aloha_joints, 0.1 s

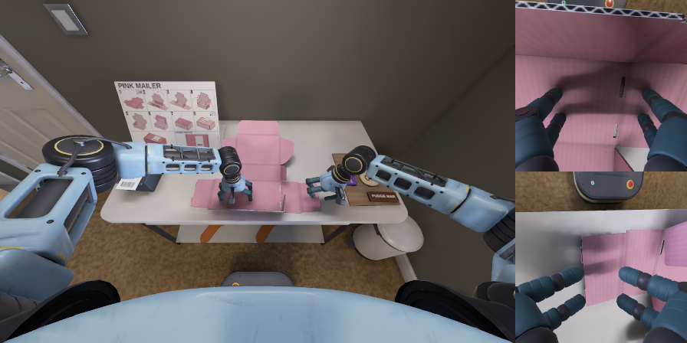R joints 49 62 -72 105 78 -67 -48, 425 -228 49, 0 25 -97, 4 97 25, 36, tips 19 -26 111, 19 26 111, -19 26 111, -19 -26 111. L joints 78 26 -111 91 78 -64 -19, 442 85 15, 1 -1 -100, -1 100 -1, 99, tips 18 59 130, 19 -56 131, -19 -56 131, -19 59 131. Torso joints 698. Base. Head 0 55. Camera 123 0 637, 57 0 -82, 0 -100 0
[1.368, 0.448, -1.946, 1.586, 1.353, -1.110, -0.338, 0.89, 0.018, 0.059, 0.130, 0.019, -0.056, 0.131, -0.019, -0.056, 0.131, -0.019, 0.059, 0.131, 0.850, 1.078, -1.255, 1.840, 1.358, -1.172, -0.836, 0.32, 0.019, -0.026, 0.111, 0.019, 0.026, 0.111, -0.019, 0.026, 0.111, -0.019, -0.026, 0.111, 0.698, 0.000, 0.000, 0.000, 0.000, 0.962]

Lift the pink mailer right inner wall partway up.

[1.356, 0.436, -1.954, 1.570, 1.347, -1.103, -0.345, 0.86, 0.018, 0.056, 0.132, 0.019, -0.055, 0.132, -0.019, -0.056, 0.131, -0.019, 0.056, 0.132, 0.754, 1.077, -1.241, 1.722, 1.484, -1.010, -1.029, 0.32, 0.019, -0.026, 0.111, 0.019, 0.026, 0.111, -0.019, 0.027, 0.111, -0.019, -0.027, 0.111, 0.697, 0.000, 0.000, 0.000, -0.003, 0.961]
